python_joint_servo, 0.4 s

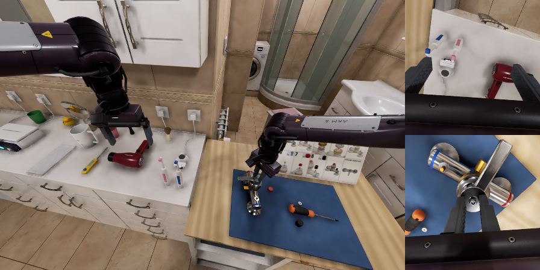R joints 109 39 -131 94 -60 13 -160, 510 -246 162, 0 0 -100, 84 54 0, 18. L joints 144 35 -133 101 -76 39 144, 486 226 401, 0 0 -100, 0 100 0, 110. Torso joints 833. Base. Camera 141 0 732, 75 0 -66, 0 -100 0
right.servo_j([1.904, 0.685, -2.293, 1.642, -1.048, 0.223, -2.786])
right.gripper.move(0.018)
left.servo_j([2.506, 0.617, -2.319, 1.759, -1.330, 0.684, 2.512])
left.gripper.move(0.110)
torso.move(0.833)
base.move(0.000, 0.000, 0.000)

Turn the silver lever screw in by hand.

right.servo_j([1.904, 0.683, -2.293, 1.638, -1.050, 0.227, -2.788])
right.gripper.move(0.000)
